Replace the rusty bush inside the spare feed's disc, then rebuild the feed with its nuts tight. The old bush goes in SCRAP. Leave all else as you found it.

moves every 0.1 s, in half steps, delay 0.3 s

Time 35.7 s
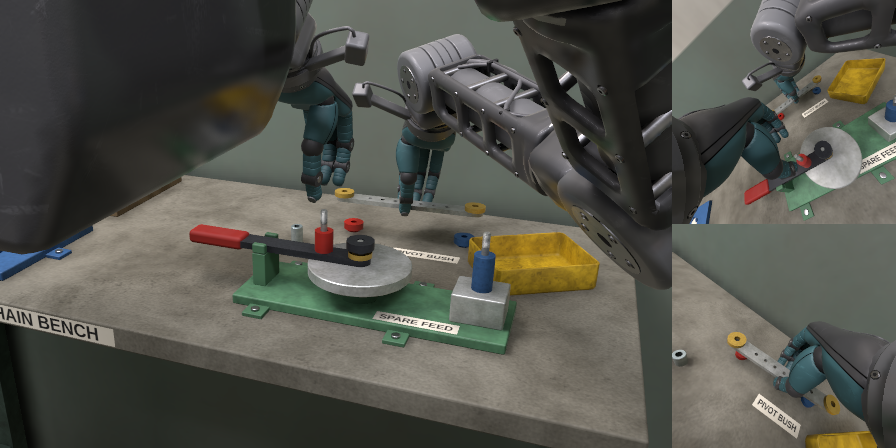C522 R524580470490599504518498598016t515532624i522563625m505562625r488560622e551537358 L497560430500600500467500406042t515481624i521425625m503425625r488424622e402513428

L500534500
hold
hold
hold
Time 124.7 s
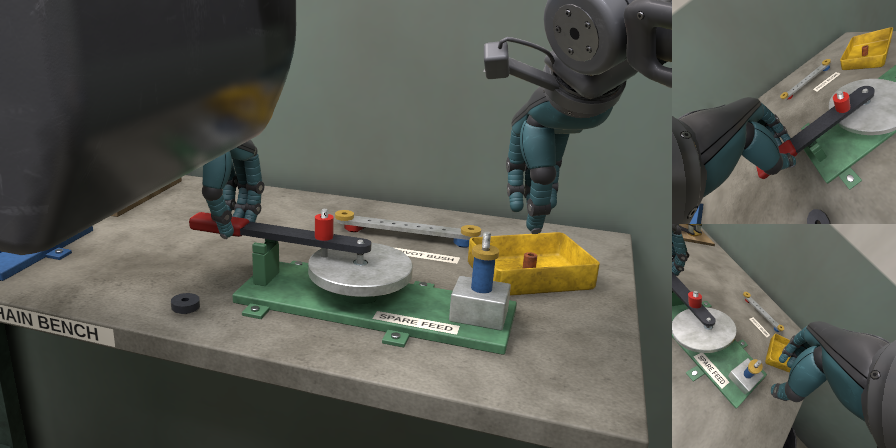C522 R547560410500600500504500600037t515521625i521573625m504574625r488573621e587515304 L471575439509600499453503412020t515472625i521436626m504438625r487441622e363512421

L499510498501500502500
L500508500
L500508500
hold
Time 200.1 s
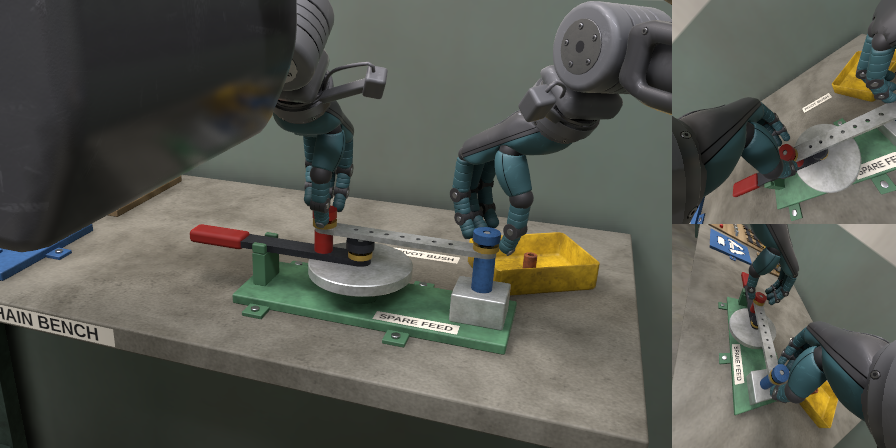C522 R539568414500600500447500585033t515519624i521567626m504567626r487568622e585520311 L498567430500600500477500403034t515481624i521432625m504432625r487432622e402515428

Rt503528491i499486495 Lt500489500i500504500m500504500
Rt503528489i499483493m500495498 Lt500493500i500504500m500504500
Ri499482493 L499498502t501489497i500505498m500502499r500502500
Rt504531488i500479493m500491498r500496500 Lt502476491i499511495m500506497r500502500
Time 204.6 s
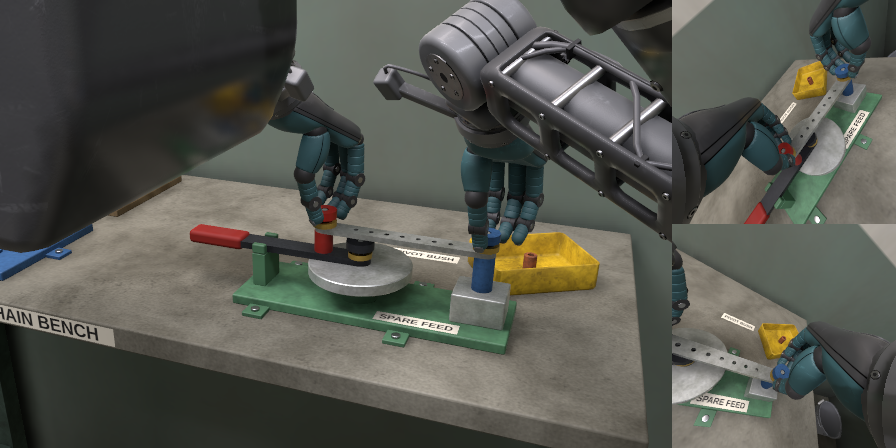C522 R538568414500600500555500583018t518529624i521563625m504562624r487559622e571539316 L498567429500600500429500430017t516471624i521440625m505438626r487444622e390509430

Rt498491499i500510500m500511500r500515500 Lt497509500i500488500m500488500r500487500
Rt499491500m500510501r500512500 Lt497509500i499488501m500490500
Rt500495500i500505500r500509500 L501500502r500488500
Rt501500500 Lt500501500i499497500
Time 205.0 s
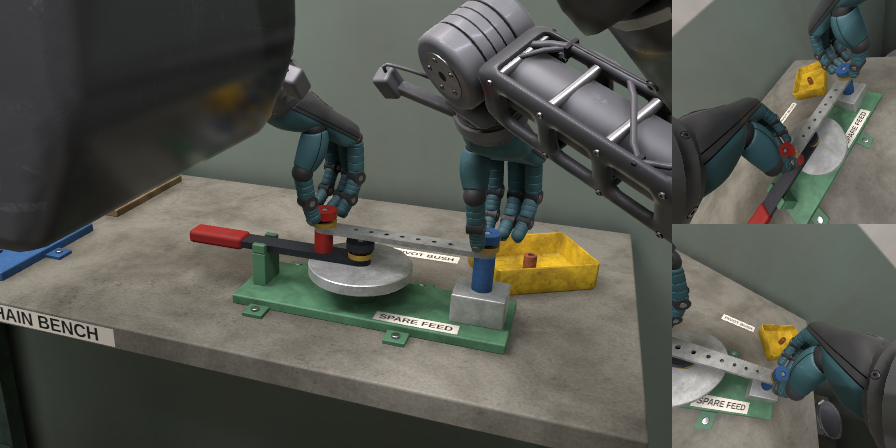C522 R538568414500600500556500583027t514524624i521567625m504565624r487563622e571539316 L498567430500600500428500431026t517476624i522436625m504434626r487440622e389509430

Rt501502500 Lt500498500r500495500
hold
hold
hold
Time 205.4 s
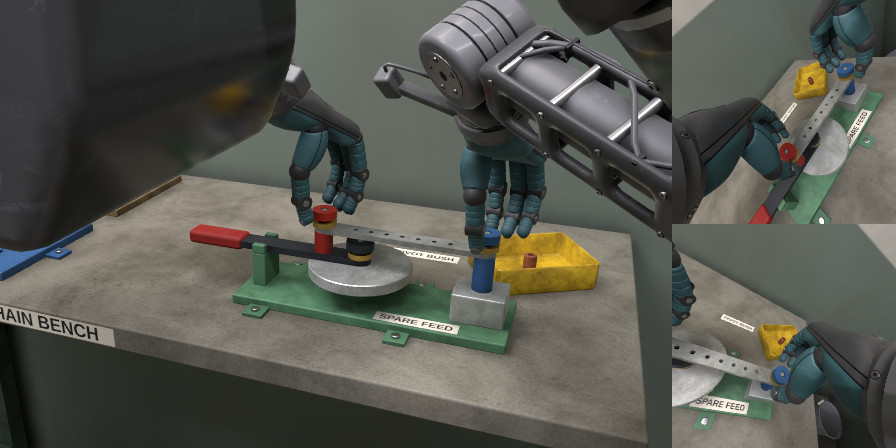C522 R539568414500600500556500583040t514518624i521574625m504574625r487574622e571539316 L498567430500600500427500431042t515483624i521426625m504426626r487426622e389509430

R500498500 L499498498
hold
R500496500 L500496500
R500494500 L501494502
R500486500 L500486500
R500478500 L500480500
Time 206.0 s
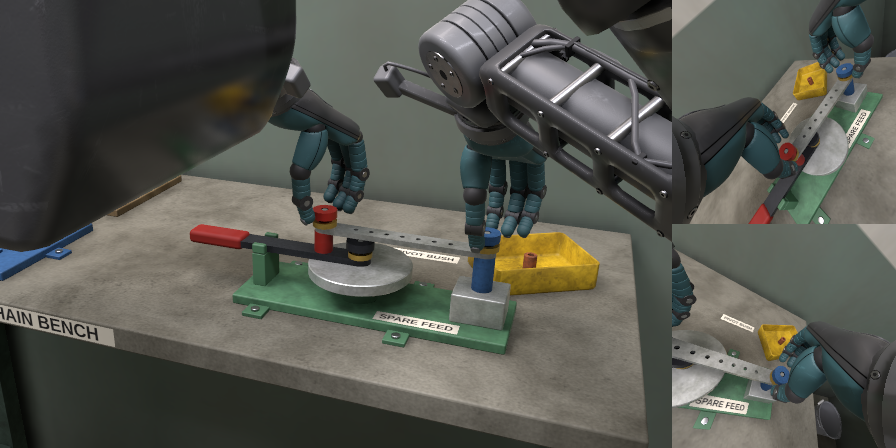C522 R539567414500600500556500583040t515519624i521574625m504574625r487574622e571539316 L498567430500600500427500431041t515481624i521426625m504426626r487425622e389509430

R500480500 L500482500
L500490500
hold
hold
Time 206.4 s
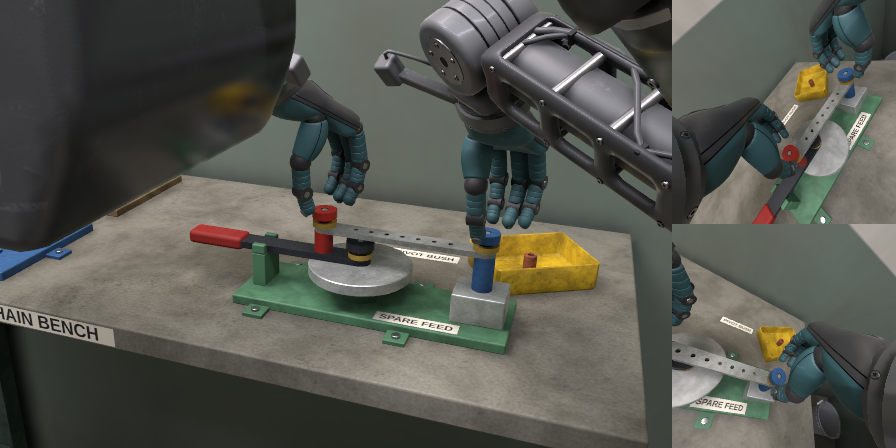C522 R539565414500600500556500583040t515519624i521574625m504574625r487574622e571539317 L498564430500600500427500431041t515481624i521426625m504426626r487425622e389508430

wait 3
L498500499
L495502497
L495502497
hold
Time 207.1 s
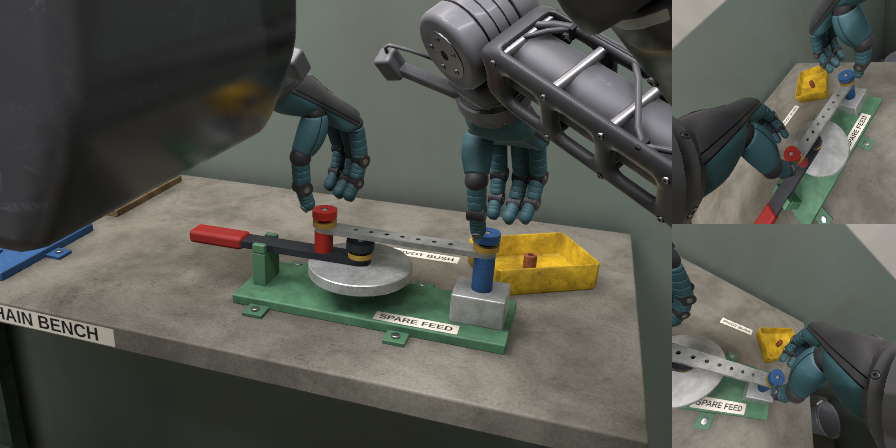C522 R539564414500600500556500583040t515519624i521574625m504574625r487574622e571538317 L498563430500600500427500431041t515481624i521426625m504426626r487425622e389507430

hold
R500500500500468500500
R500500500500436500500
R504500499502418499500
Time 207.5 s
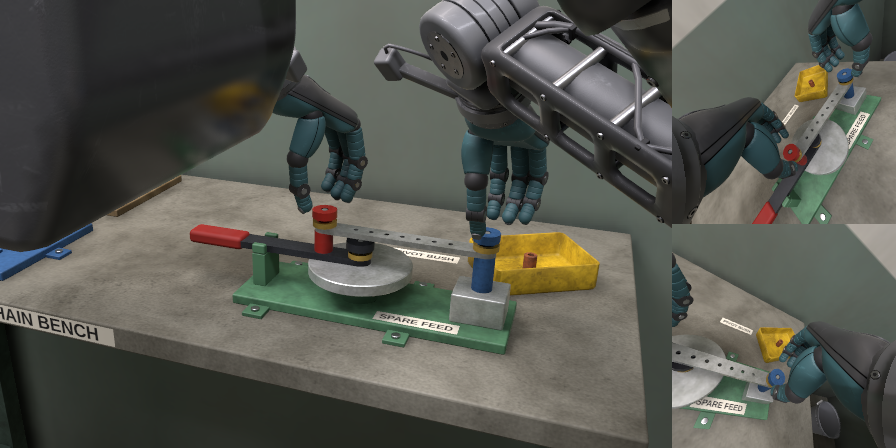C522 R539564414500600500556500583040t515519624i521574625m504574625r487574622e571538317 L497563429500600500427500431041t515481624i521426625m504426626r487425622e389508430

R500500500502416499500
R498498501500416500500
R500498500500416500500
R502498501501416502500
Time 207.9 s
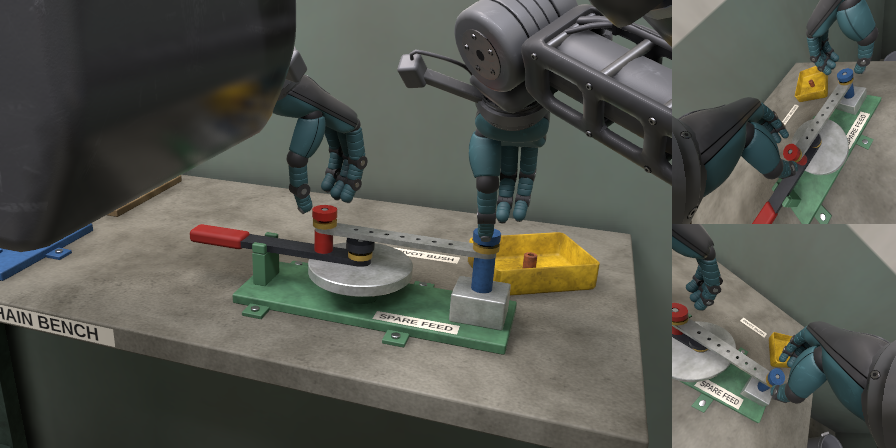C522 R539564414500600500524500597040t515519624i521574625m504574625r487574622e577532312 L497563429500600500427500431041t515481624i521426625m504426626r487425622e389508430

R501500502501422502500
R501498502501448502500
R498502501
R499516498
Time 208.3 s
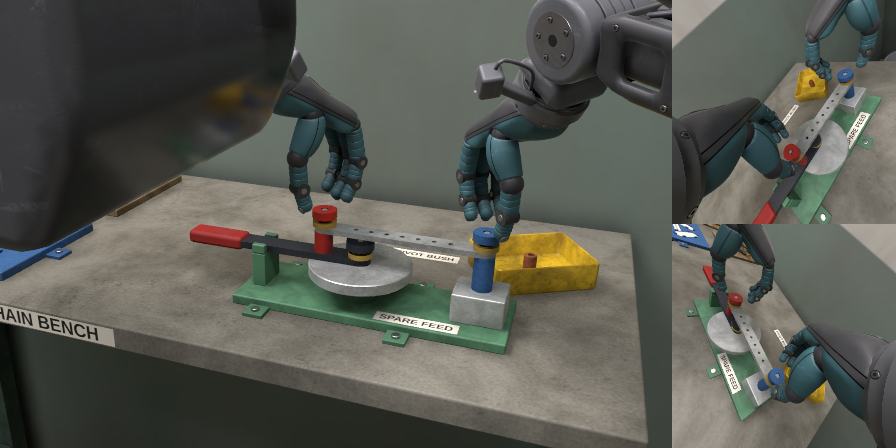C522 R539564414501600500467501594040t515519624i521574625m504574625r487574622e584521310 L497563429500600500427500431041t515481624i521426625m504426626r487425622e388508430

R499528498
R500524500
hold
hold
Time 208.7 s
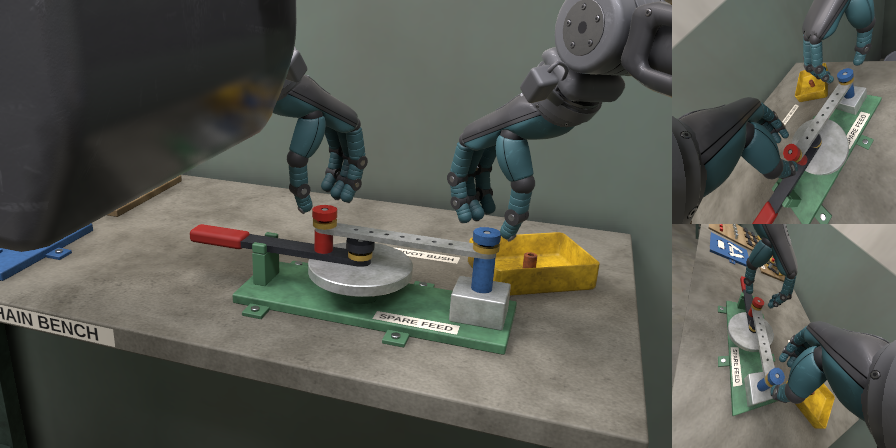C522 R539565414500600500447500585040t515519624i521574625m504574625r487574622e585520311 L497563429500600500427500431041t515481624i521426625m504426626r487425622e389508430

Rt500506500i500495500m500494500r500494500
Rt500512500i500489500m500488500r500488500
Ri500489500m500488500r500488500
Rt500509500i500495500m500495500r501494500
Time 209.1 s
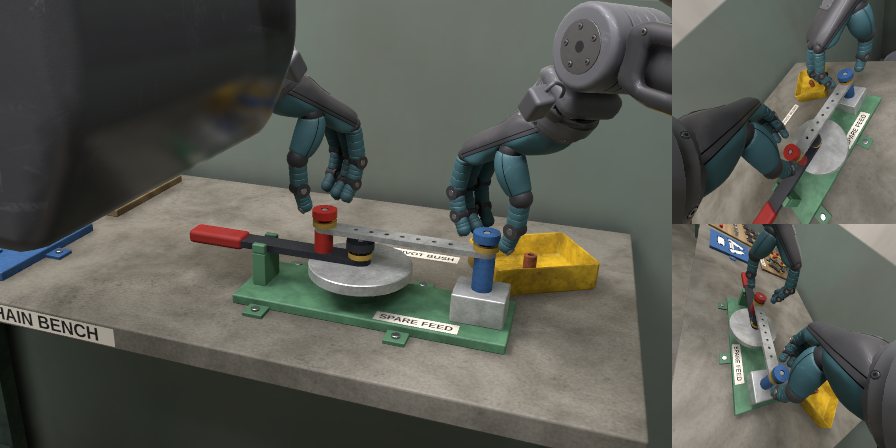C522 R539568414500600500447500585040t515519624i521574625m504574625r487574622e585521311 L497563429500600500427500431041t515481624i521426625m504426626r487425622e389508430

Rt500497500i500498500m500497500r501497500
Rt501512497i499493498m500498499r500496500
Rt503525491i499486495m500494497
Rt504535485i499481493m501492496
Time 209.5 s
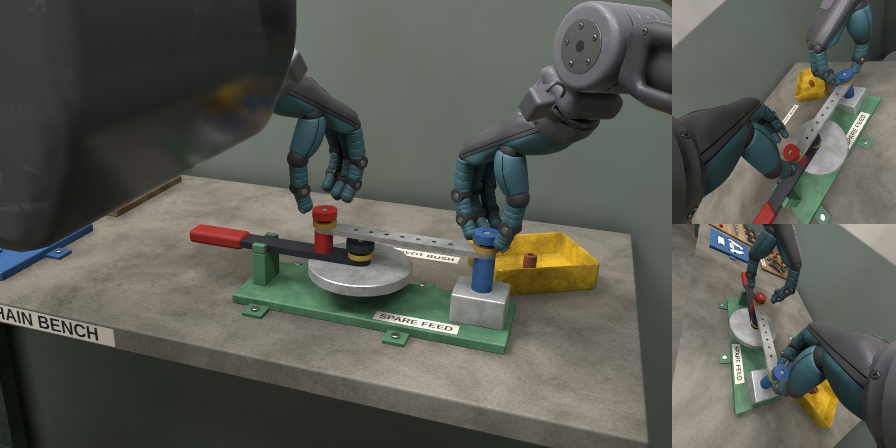C522 R539568414500600500447500585021t515527625i521565626m504562625r487562622e585521311 L497563429500600500427500431041t515481624i521426625m504426626r487425622e389508430

hold
Rt505533486i499480492m501491497r500499500
hold
Rr500499500
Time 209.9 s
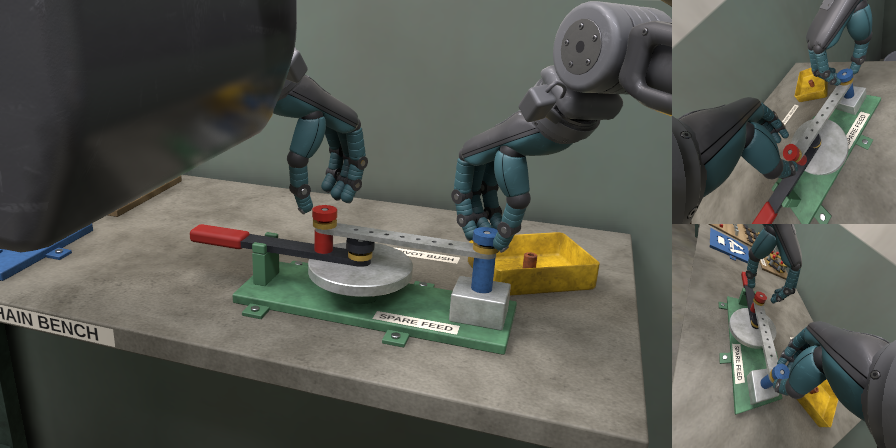C522 R539568414500600500447500585018t514529624i521563625m504560624r487559622e585521311 L497563429500600500427500431041t515481624i521426625m504426626r487425622e389508430

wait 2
R499500502500520500500
R499500502500542500500t504532487i499480493m500492497
R498500501502554499500
R499498502502556499500t507531487i498482493m500492496
R501498502500558500500t509529489i497484494
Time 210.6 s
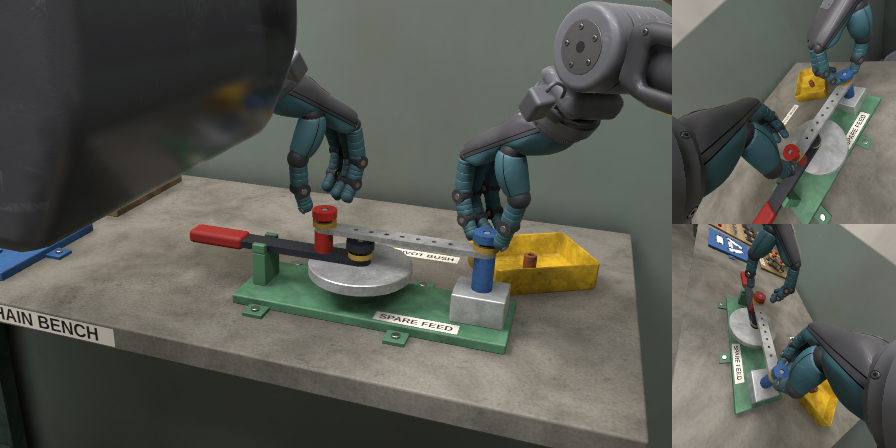C522 R539568414500600500450500587017t514529624i522563625m505560625r487557622e584521310 L497563429500600500427500431041t515481624i521426625m504426626r487425622e389508430

R501498504500554500500t511526491i497486495
R501498504502536499500t512525491i498487495m500491496
R501498504502516499500t513525491
Rt514525492m500492497
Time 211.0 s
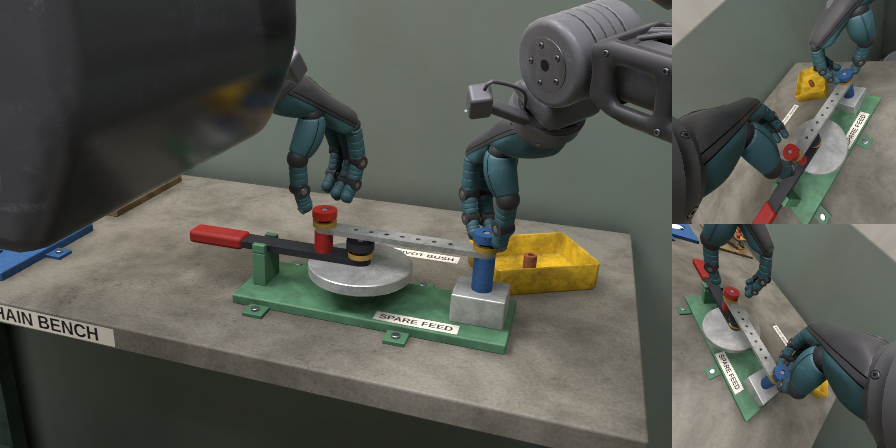C522 R538568414500600500485500599016t509530623i523562625m504562625r487557622e582525308 L497563429500600500427500431041t515481624i521426625m504426626r487425622e389508430

Rt515525491
Rt515527490i497486495
R501498502500512500500
R501498502500534500500
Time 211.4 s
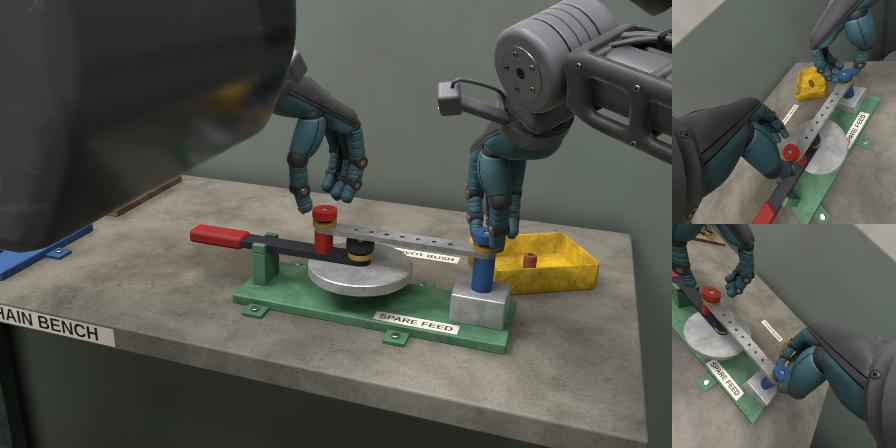C522 R539568414500600500501500600016t509529624i523562625m503560625r487557622e581527309 L497563429500600500427500431041t515481624i521426625m504426626r487425622e389508430

R499498502500550500500
R499498502500556500500t515526490
R499498502500558500500
R499498502500558500500t517526491m501495498
R499498502500546500500
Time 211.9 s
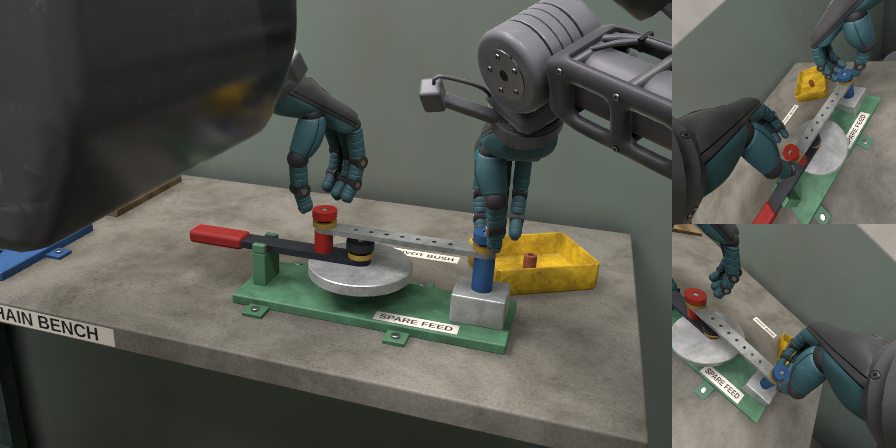C522 R539568414500600500519500598016t510529624i522563625m503559624r487557622e578531310 L497563429500600500427500431041t515481624i521426625m504426626r487425622e389508430

R495498504500526500500
Rt517523492m500499500
Rt516522492i499486495
R492498507502500501500t516521493m499500500
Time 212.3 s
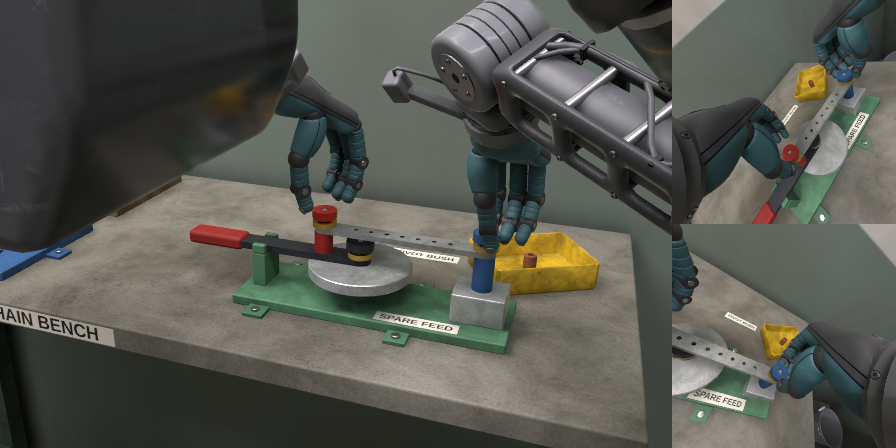C522 R540568413500600500552500585014t510531624i521563625m504557623r487557622e571539314 L497563429500600500427500431041t515481624i521426625m504426626r487425622e389508430

Rt515519494i500487496
Rm500501500
R497500503500500500500t515518494i500488496m501499499
hold
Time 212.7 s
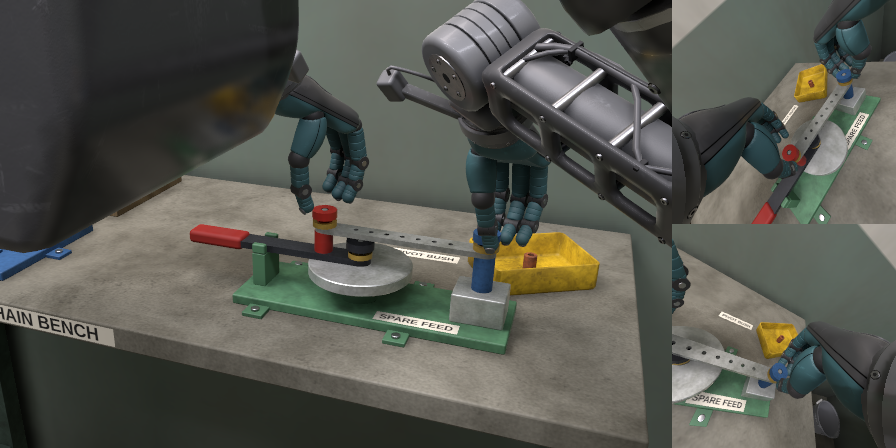C522 R540568413501600499556500583014t510531624i520563625m504557624r487557622e570540315 L497563429500600500427500431041t515481624i521426625m504426626r487425622e389508430

hold
hold
Rt512515495i499489496
R493498506t505506499i499495499
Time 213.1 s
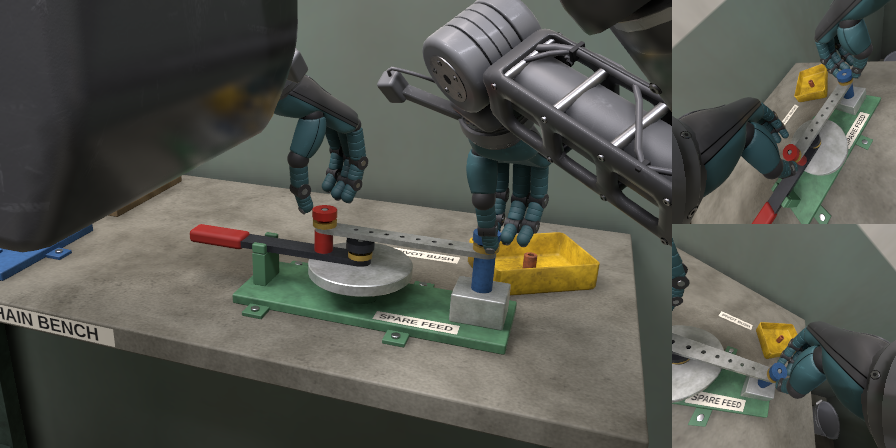C522 R540568413501600500555500583014t511531624i521563625m504557623r487557622e570540315 L497563429500600500427500431041t515481624i521426625m504426626r487425622e389508430

R490498509t500499500i500501500m500501500r500501500
R490496509501500502500t500498500i500503500m500503500r500503500
Rt502496500i500505500m500505500r500505500
R495498504t506490500i500511500m500515501r500512500
Rt508491500i500508500m500517501r500511500
Rt505494500m500512501r500511500
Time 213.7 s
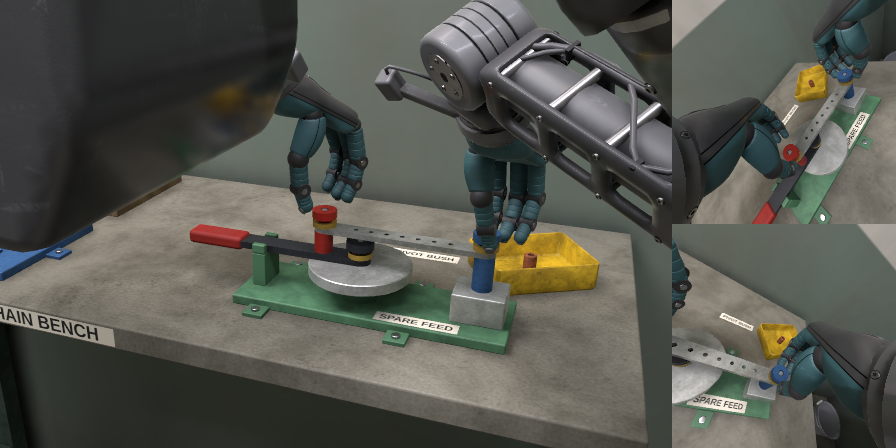C522 R539568414501600500555500583020t507527624i521565625m504559623r487559622e570540316 L497563429500600500427500431041t515481624i521426625m504426626r487425622e389508430

Rt502499500m500503501
hold
hold
hold
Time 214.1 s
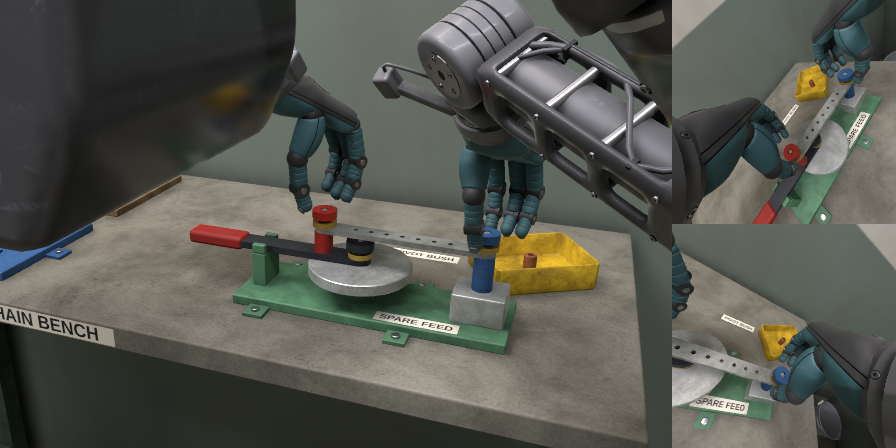C522 R539568414500600500555500583042t515518624i521574625m504576624r487573622e570540316 L497563429500600500427500431041t515481624i521426625m504426626r487425622e388508430

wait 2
R500498500
R500496500
R500492500
R500484500
R500478500
R500482500
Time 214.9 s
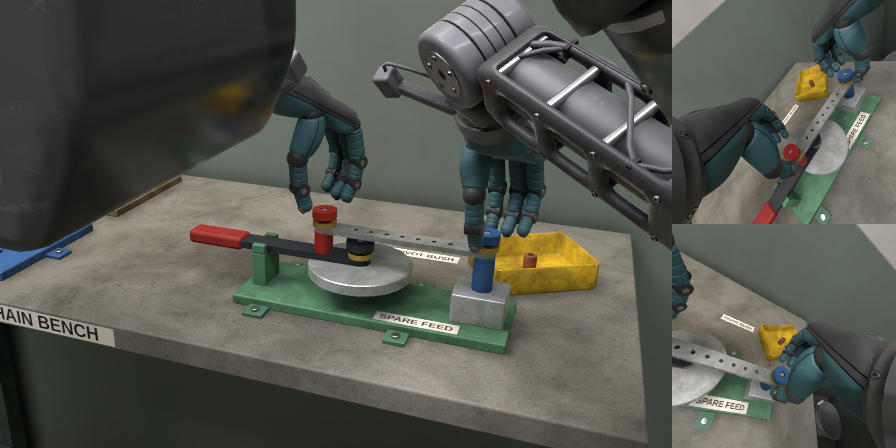C522 R539567414500600500555500583040t515519624i521574625m504574625r487574622e570540316 L497563429500600500427500431041t515481624i521426625m504426626r487425622e389508430

hold
hold
hold
R502480499 L498480501
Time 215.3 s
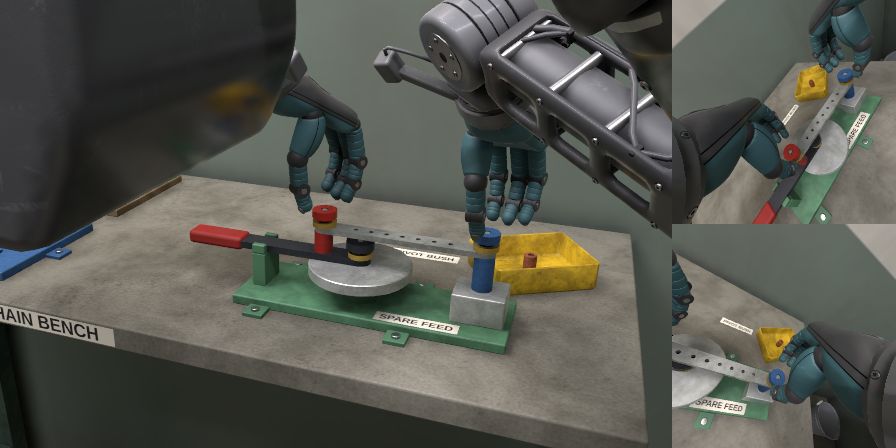C522 R539564414500600500555500583040t515519624i521574625m504574625r487574622e570540317 L497563429500600500427500431041t515481624i521426625m504426626r487425622e389508430

R504462499t500494500i500507500m500507500r500507500 L492460502t500505500i500494500m500494500r500494500
R511452497500492500500t500491500i500510500m500510500r500510500 L475450508500498500500t500510500i500490500m500490500r500490500
R520458490500482500500 L452456514500494500500
R527466486500474500500 L429464519500490500500t500505500
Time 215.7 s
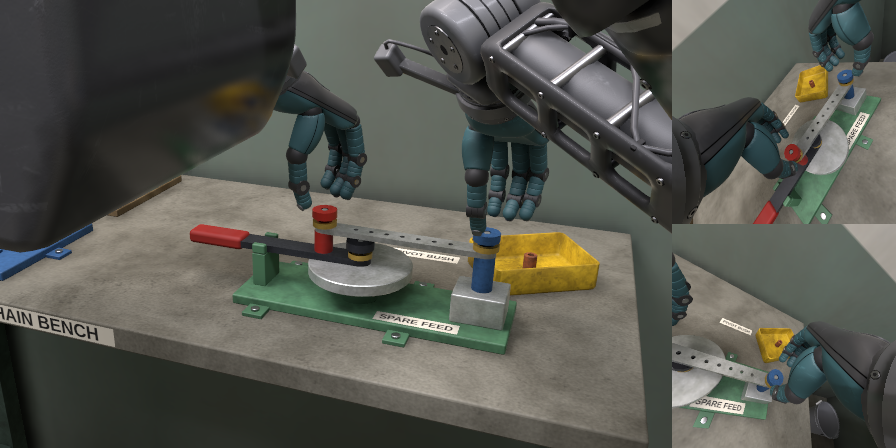C522 R539561414500600500555500583041t515519624i521574625m504574625r487575622e570540317 L497561429500600500427500431041t515481624i521426625m504425626r487425622e388507430

R532474482500468500500 L413470522500488500500e415470488
R536478481500464500500 L403476525500488500500
R538480480500464500500 L404476527498488501500
R538480480500464500500 L408478526498488501500
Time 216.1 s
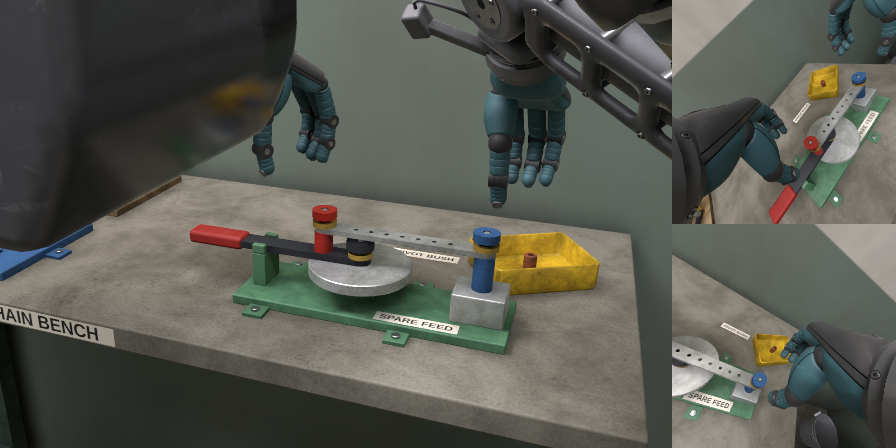C522 R543553412500600500544500590059t515510624i521584625m504584625r487584622e575535315 L486552432500600500431500428060t515490624i521416625m504416626r487415622e380503430

R538480480500466500500 L413478524501488502500
R537480483500468500500 L429484519501490502500
R531482484500472500500 L450488513
R519488492500482500500 L475494508500496500500
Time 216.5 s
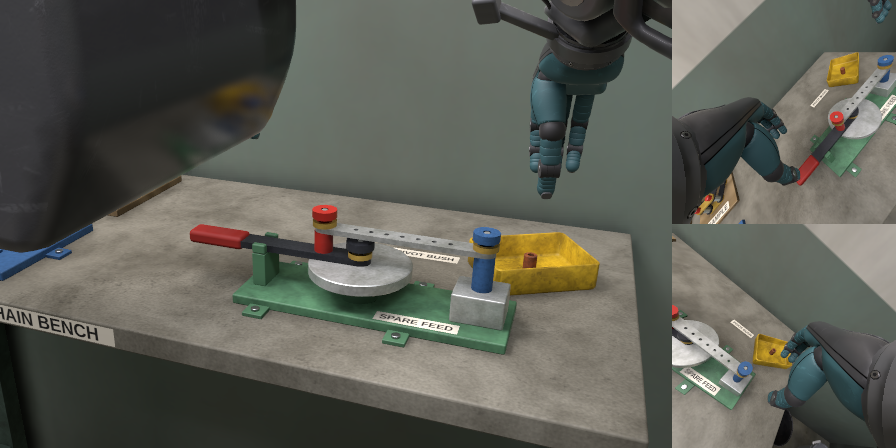C522 R550549408500600500520500598059t515510624i521584625m504584625r487584622e583524305 L467548438500600500437500422060t515491624i521416625m504416626r487415622e361498425

hold
hold
L500500500
hold
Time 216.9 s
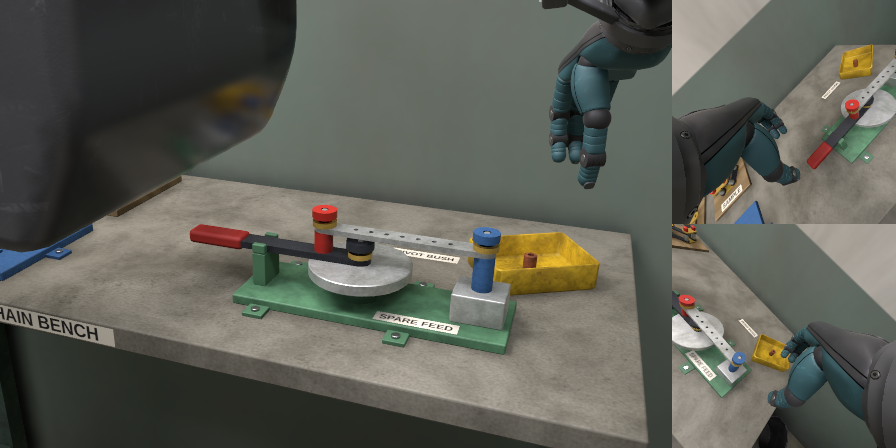C522 R555546405501600500504500600059t515510624i521584625m504584625r487584622e587513297 L458545440500600500440500420060t515491624i521416625m504416626r487415622e351495419

hold
hold
hold
hold
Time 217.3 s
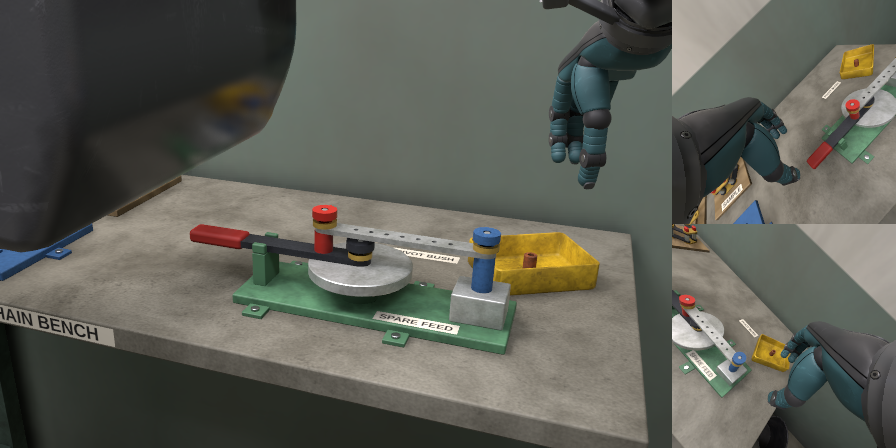C522 R555546406500600500504500600059t515510624i521584625m504584625r487584622e587513297 L458545440500600500441500420060t515491624i521416625m504416626r487415622e351495419

hold
hold
hold
hold
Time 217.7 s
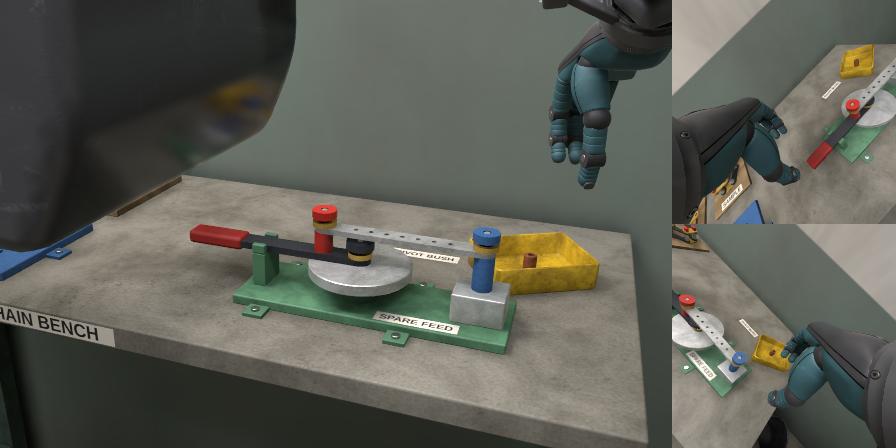C522 R555546406500600500504500600059t515510624i521584625m504584625r487584622e587513297 L458545440500600500441500420060t515491624i521416625m504416626r487415622e351495419

done
